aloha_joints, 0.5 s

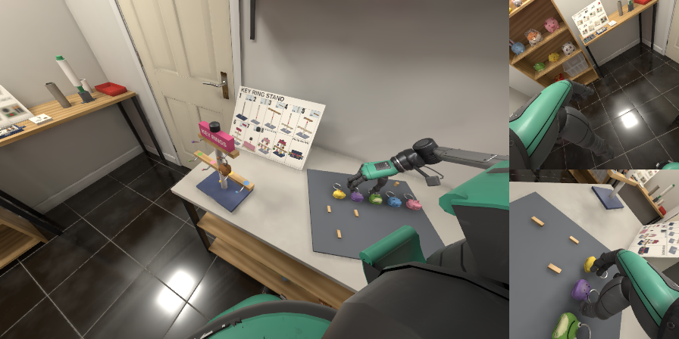R joints 94 100 -123 73 142 -63 -106, 281 -586 869, 0 0 -100, 57 82 0, 58, tips 15 10 125, 23 83 125, 6 83 125, -10 40 66, -21 39 60. L joints 82 132 -40 126 108 -82 41, 252 463 1276, 11 -17 -98, -82 -57 1, 96, tips 15 12 123, 21 -106 124, 4 -106 125, -13 -107 122, -28 -104 102. Torso joints 320. Base. Head -25 43. Camera 98 -35 1378, 63 -31 -72, -42 -91 2
[1.425, 2.306, -0.693, 2.193, 1.890, -1.434, 0.723, 1.00, 0.015, 0.012, 0.123, 0.021, -0.106, 0.124, 0.004, -0.106, 0.125, -0.013, -0.107, 0.122, -0.028, -0.104, 0.102, 1.642, 1.745, -2.143, 1.274, 2.481, -1.102, -1.845, 0.61, 0.015, 0.010, 0.125, 0.023, 0.083, 0.125, 0.006, 0.083, 0.125, -0.010, 0.040, 0.066, -0.021, 0.039, 0.060, 0.320, 0.000, 0.000, 0.000, -0.435, 0.748]

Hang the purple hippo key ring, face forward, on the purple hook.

[1.426, 2.306, -0.693, 2.193, 1.891, -1.434, 0.722, 1.00, 0.015, 0.012, 0.123, 0.021, -0.106, 0.124, 0.004, -0.106, 0.125, -0.013, -0.107, 0.122, -0.028, -0.104, 0.102, 1.604, 1.641, -2.283, 1.186, 2.673, -1.028, -1.991, 0.61, 0.015, 0.010, 0.125, 0.023, 0.082, 0.125, 0.006, 0.083, 0.125, -0.010, 0.040, 0.066, -0.021, 0.039, 0.060, 0.320, 0.000, 0.000, 0.000, -0.436, 0.745]
